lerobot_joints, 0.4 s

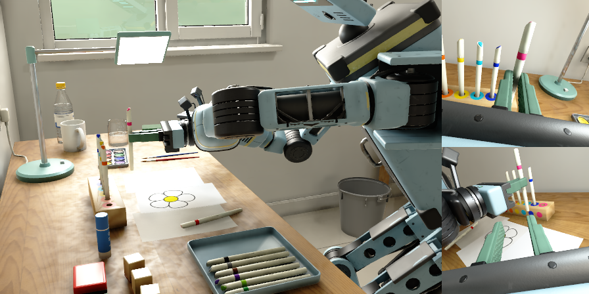R joints 61 18 -17 101 -93 54 -48, 600 -67 129, 41 91 -6, 91 -41 -1, 34. L joints 122 13 -110 92 1 -97 -70, 688 80 152, 95 30 -1, 30 -95 -2, 10. Torso joints 291. Base. Camera 363 1164 461, 9 -95 -29, -100 -9 -1
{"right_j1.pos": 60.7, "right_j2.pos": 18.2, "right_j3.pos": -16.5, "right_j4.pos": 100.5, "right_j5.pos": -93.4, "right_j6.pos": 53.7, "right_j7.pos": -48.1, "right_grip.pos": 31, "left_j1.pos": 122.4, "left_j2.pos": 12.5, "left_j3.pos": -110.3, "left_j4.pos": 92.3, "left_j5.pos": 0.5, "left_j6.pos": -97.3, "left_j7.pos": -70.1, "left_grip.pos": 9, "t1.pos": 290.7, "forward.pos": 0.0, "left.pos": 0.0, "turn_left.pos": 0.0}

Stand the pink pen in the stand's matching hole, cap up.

{"right_j1.pos": 60.7, "right_j2.pos": 18.2, "right_j3.pos": -16.5, "right_j4.pos": 100.5, "right_j5.pos": -93.4, "right_j6.pos": 53.7, "right_j7.pos": -48.0, "right_grip.pos": 31, "left_j1.pos": 122.2, "left_j2.pos": 12.7, "left_j3.pos": -110.3, "left_j4.pos": 90.2, "left_j5.pos": 0.3, "left_j6.pos": -95.2, "left_j7.pos": -70.2, "left_grip.pos": 0, "t1.pos": 290.7, "forward.pos": 0.1, "left.pos": 0.0, "turn_left.pos": 0.0}
